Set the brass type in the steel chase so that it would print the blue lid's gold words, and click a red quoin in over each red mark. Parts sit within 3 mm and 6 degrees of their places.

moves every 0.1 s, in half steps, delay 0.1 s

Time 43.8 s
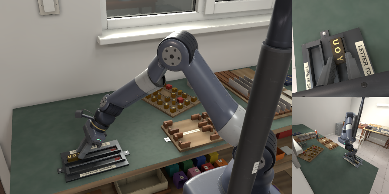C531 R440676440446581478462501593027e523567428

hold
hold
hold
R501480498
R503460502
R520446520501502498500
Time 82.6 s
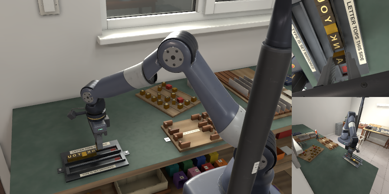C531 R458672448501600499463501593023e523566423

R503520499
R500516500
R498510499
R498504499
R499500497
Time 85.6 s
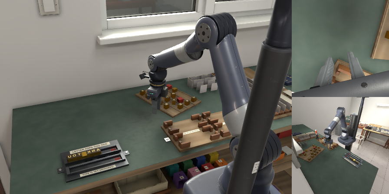C531 R517666503500600500547500588031e552557444

R590500582500536500500
R591500583501532498500
R587500578501528498500
R574508565503522499500
R557518549503514499500
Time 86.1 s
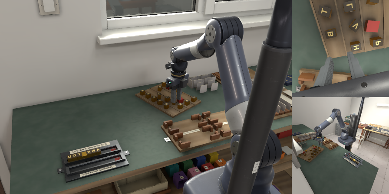C531 R541666525500600499572501570031e562563456

R530524527
R510524507500502500500
R501514498
hold
hold
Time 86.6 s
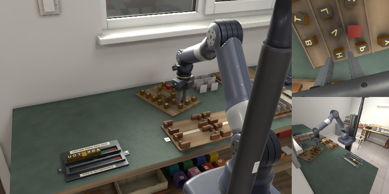C531 R546671530500600500575500566031e565567462

hold
hold
R499500497
hold
hold
R499498497
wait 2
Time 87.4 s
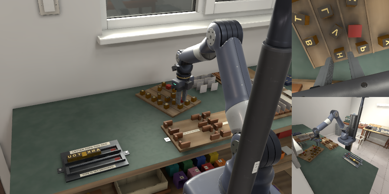C531 R546671530500600500575500566031e565567462

R503508499
R504518498
R502524497
R501524498
R501516498
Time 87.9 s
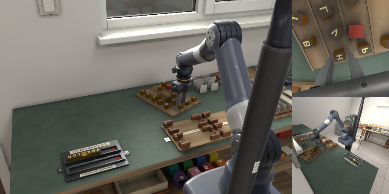C531 R546675530500600500575500566031e564568463

R501508498500500500469
hold
hold
hold
R501494498
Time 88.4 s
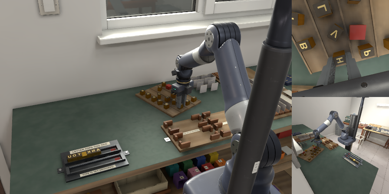C531 R546677530500600500575500566023e564569464

R501470498
R498444496
R482432484502496501500
R464436464500490500500
R443456441500482500500
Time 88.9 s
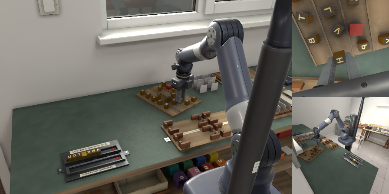C531 R545668528500600500574500567023e564565459

R424480426500474500500
R413492417500468500500
R414496415500466500500
R416498417499462502500
R415498418497458501500
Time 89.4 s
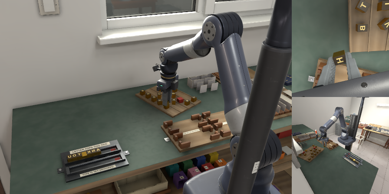C531 R524662509501600501555499584023e557557446

R415498418498458499500
R414498415500456500500
R416498417499456502500
R415498418499456502500
R415498418499458502500
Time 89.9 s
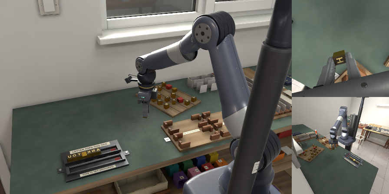C531 R501662486501600500517500599023e548555436

R415498418499458502500
R416498417500460500500
R416500417498464499500
R417502419497468501500
R420506424499472502500
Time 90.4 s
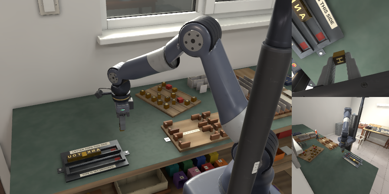C531 R477662463502600500478500598023e536557427

R438522438499482502500
R457536456499488502500
R480536480
R496528495
R503516499
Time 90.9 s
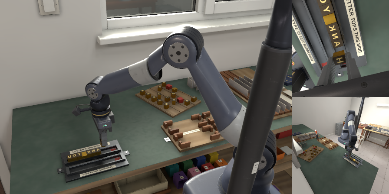C531 R462669449501600499462501593023e526563423

hold
hold
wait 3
R502498501
R503498502
hold
